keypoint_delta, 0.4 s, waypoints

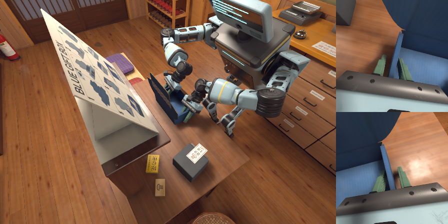R -31 760 729, -59 78 -23, -45 -8 89, 32. L 82 760 544, -47 78 -41, -58 8 81, 32. Base. Camera 784, 0 79 61, 100 1 0

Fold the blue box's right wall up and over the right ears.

R502513500496497500496496500 L500513504498497493500496495 B500500500
